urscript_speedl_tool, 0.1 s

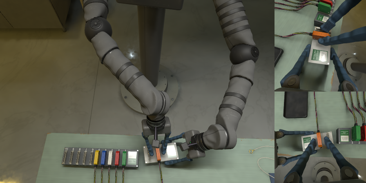R 46 820 140, 5 89 -45, -99 0 -12, 31. L 90 865 139, -67 74 -8, -12 0 99, 69. Camera 892, -4 90 44, 100 4 0

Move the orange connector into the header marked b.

speedl(in_tool([-0.004, -0.005, 0.023, 0.00, 0.00, 0.00]), a=5) # right
rq_move(192) # right
speedl(in_tool([-0.020, 0.000, 0.022, 0.00, 0.00, 0.00]), a=5) # left
rq_move(133) # left
